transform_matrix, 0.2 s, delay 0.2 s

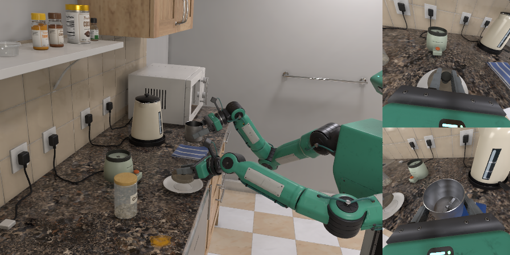R 451 -663 116, 82 -33 -46, -37 -93 0, 79. L 649 -435 76, 44 -82 -36, -88 -47 1, 24. Camera 1306 570 649, -53 -78 -32, -83 55 5
right matrix: 0.429 -0.371 0.823 0.451 -0.168 -0.928 -0.331 -0.663 0.888 0.004 -0.461 0.116; gripper: 0.079
left matrix: 0.180 -0.881 0.438 0.649 -0.317 -0.473 -0.822 -0.435 0.931 0.009 -0.365 0.076; gripper: 0.024

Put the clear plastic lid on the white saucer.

right matrix: 0.415 -0.446 0.793 0.433 -0.203 -0.895 -0.398 -0.697 0.887 0.004 -0.462 0.075; gripper: 0.069
left matrix: 0.180 -0.881 0.437 0.649 -0.318 -0.473 -0.822 -0.436 0.931 0.009 -0.365 0.076; gripper: 0.000
